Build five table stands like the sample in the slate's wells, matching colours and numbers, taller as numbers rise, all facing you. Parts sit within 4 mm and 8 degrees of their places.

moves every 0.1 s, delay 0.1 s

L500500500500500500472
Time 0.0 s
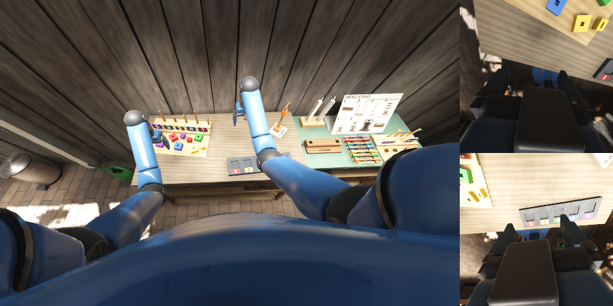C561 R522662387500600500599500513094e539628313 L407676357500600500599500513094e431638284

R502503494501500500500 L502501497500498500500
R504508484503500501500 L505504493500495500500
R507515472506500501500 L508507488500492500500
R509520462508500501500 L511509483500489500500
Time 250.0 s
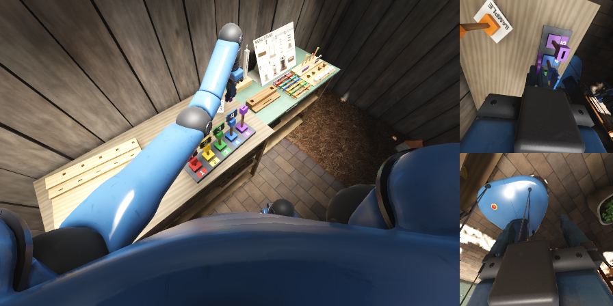C561 R547699273500600501599500513094e570626197 L506621396501600502569501428005e476584324

L534496486
L522503491
L511508496
L503506498499499500500
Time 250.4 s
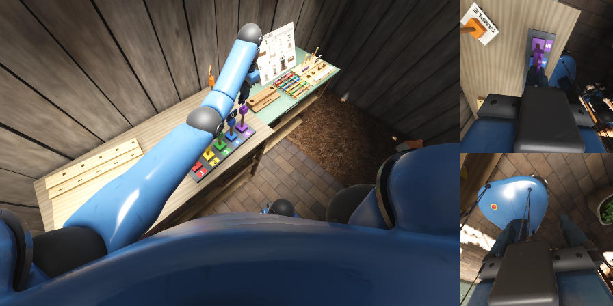C561 R547699273500600501599500513094e570626197 L519620391500600501570501428005e484582321

L500502500
hold
hold
hold
hold
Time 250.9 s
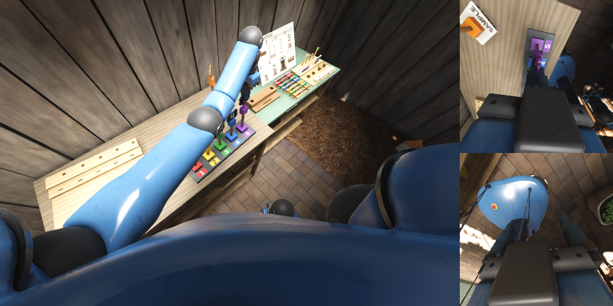C561 R547699273500600501599500513094e570626197 L519622391500600500570500429005e484581321

hold
L501501499500501500500
L501502499
L501504499
L501505500
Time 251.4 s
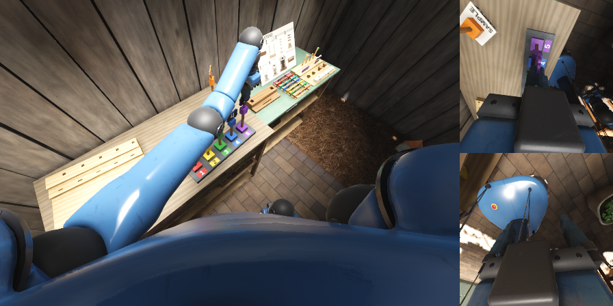C561 R547699273500600501599500513094e570626197 L520622390500600500569500428005e485582321

L500505500
L500505500
L500506500
L500505499
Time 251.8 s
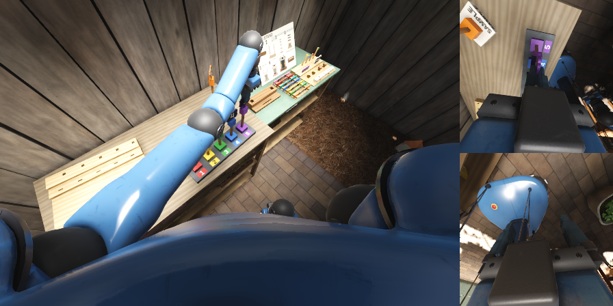C561 R547699273500600501599500513094e570626197 L520625390500600500570500428005e485583320

L500505499
L500505500
L500506500
L500505500
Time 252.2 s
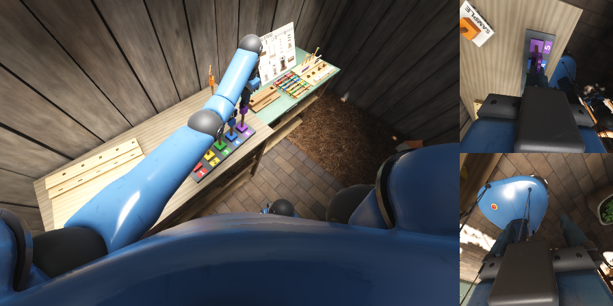C561 R547699273500600501599500513094e570626197 L520627390500600500569500428005e484584320

L500503500
hold
hold
L499500500500501501513
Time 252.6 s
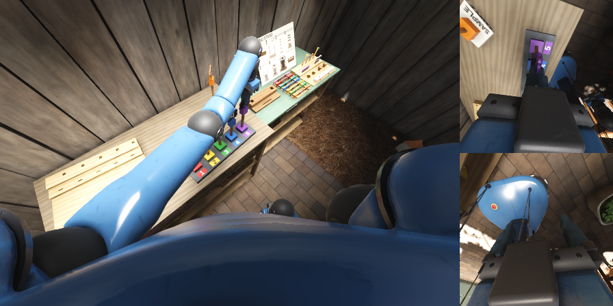C561 R547699273500600501599500513094e570626197 L520629390500600500570500428005e484584320

hold
L500499500500500500500
hold
hold
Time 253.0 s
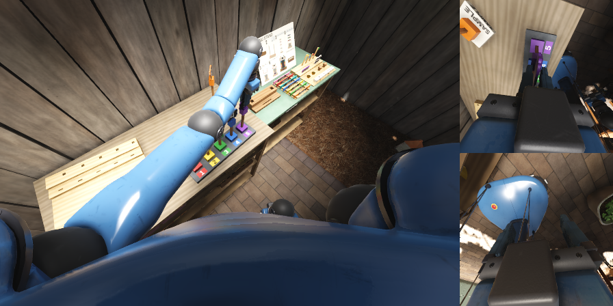C561 R547699273500600501599500513094e570626197 L520628390500600500569500428018e484584320

hold
L500500499
hold
hold
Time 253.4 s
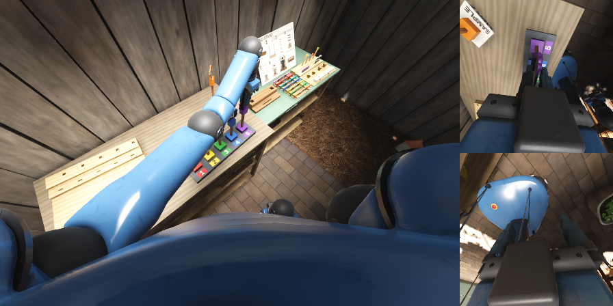C561 R547699273500600501599500513094e570626197 L520629390500600500569500428018e484584320

hold
L500488500
L501477500501500500540
L505473499501500499540
L510477496502500498540
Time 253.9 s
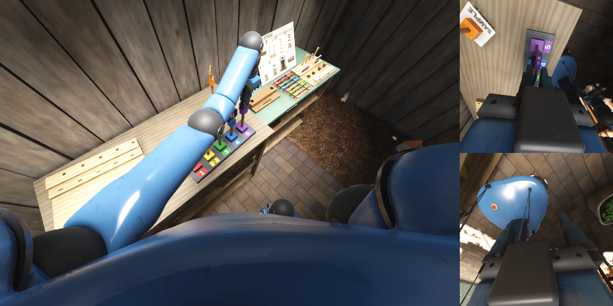C561 R547699273500600501599500513094e570626197 L520624390500600501569501428018e485583320

L522483493504500495540
L532492490506500493540
L537505486508500493500
L537518481508500492500
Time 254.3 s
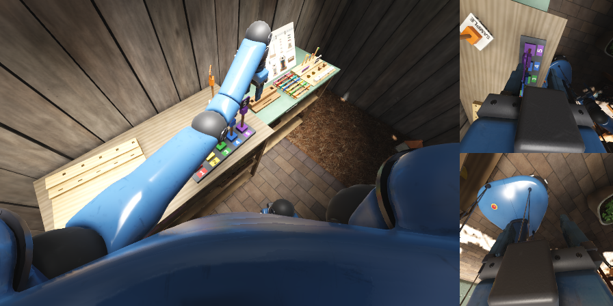C561 R547699273500600501599500513094e570626197 L529616387507600507569500428058e488585318

L534528476507500492500
L528532473506500493500
L519528468506500494500
L511520464505500495500
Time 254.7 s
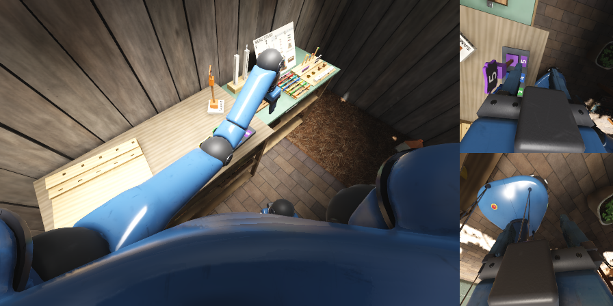C561 R547699273500600501599500513094e570626197 L543627377518597518569500428063e491602307

L504515464504500496500
L500513468503500497500
L498513480
L499512491500500499500
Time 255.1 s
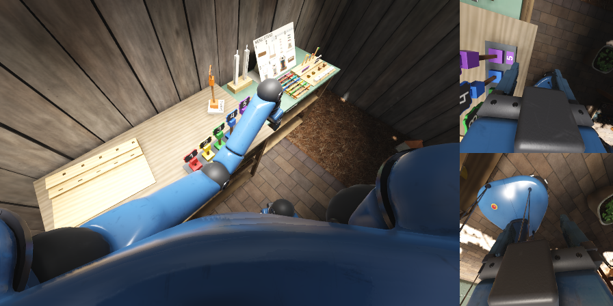C561 R547699273500600501599500513094e570626197 L546635362524594524569501428070e488619294

L500508498
hold
hold
hold
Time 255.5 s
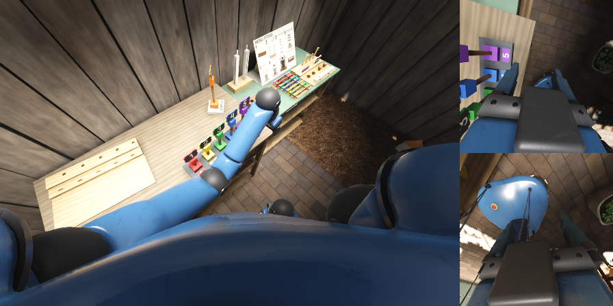C561 R547699273500600501599500513094e570626197 L546638360525594524569500428070e487622292

hold
hold
hold
hold
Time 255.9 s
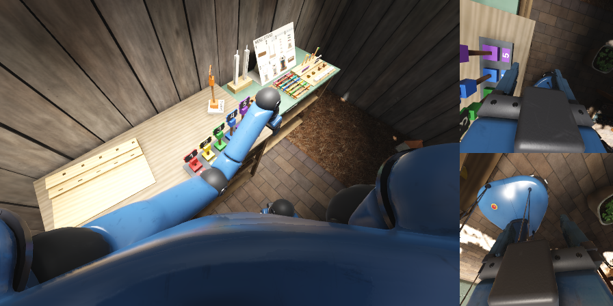C561 R547699273500600501599500513094e570626197 L546638360525594524569500428070e487622292

hold
hold
hold
hold
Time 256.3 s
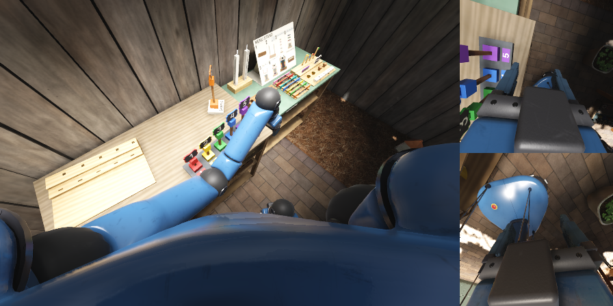C561 R547699273500600501599500513094e570626197 L546638360525594524569500428070e487622292

done
